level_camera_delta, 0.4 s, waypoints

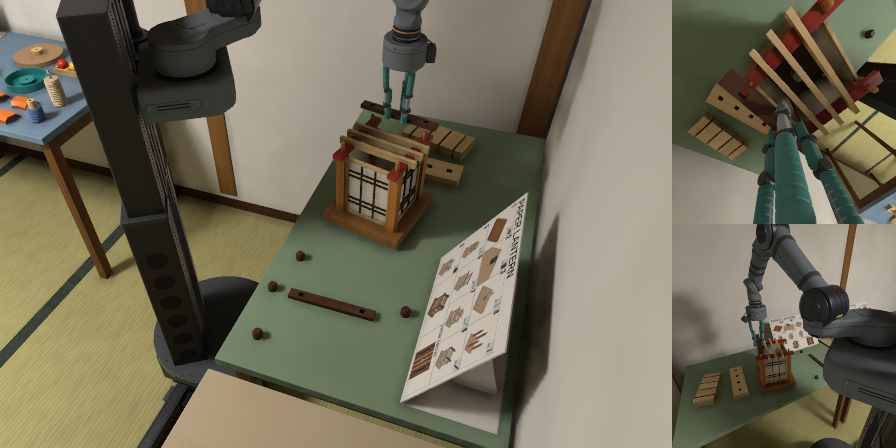R 159 719 1165, -1 100 0, -52 0 -85, 35. Base. Camera 999, 0 69 73, 100 0 0

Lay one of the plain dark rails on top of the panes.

R500505498501500499465 B500500500
